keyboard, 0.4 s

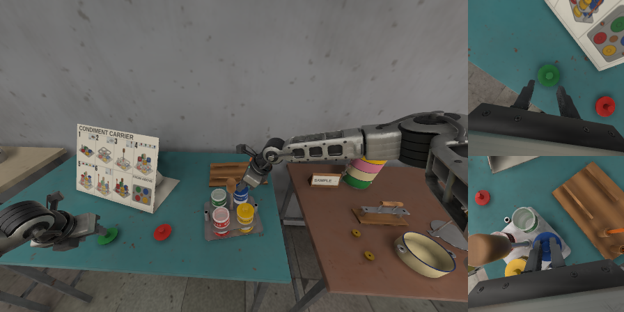R 24 437 401, -44 88 17, 36 0 93, 16. L -434 478 240, -13 93 34, 94 0 35, 44. Base. Camera 556, 0 60 80, 100 0 0

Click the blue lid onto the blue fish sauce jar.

R> d1 f7 x8 L> f21 w18 e1
